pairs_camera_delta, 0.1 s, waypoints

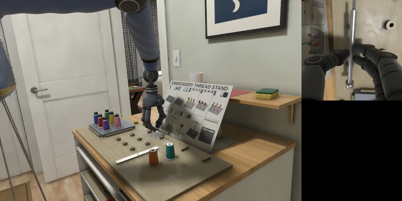R 20 134 1075, 8 98 21, -83 17 -52, 5, tips 0 -15 176, 15 12 178, -15 13 177. Camera 422, -8 -97 -21

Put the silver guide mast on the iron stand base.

position x=-5 y=-32 z=-4 rotation rx=+4.1 ry=+8.8 rz=+7.1 grip=-5 thumb thumb_x=+0 thumb_y=+22 thumb_z=-10 index index_x=+0 index_y=-19 index_z=-8 middle middle_x=+0 middle_y=-17 middle_z=-8
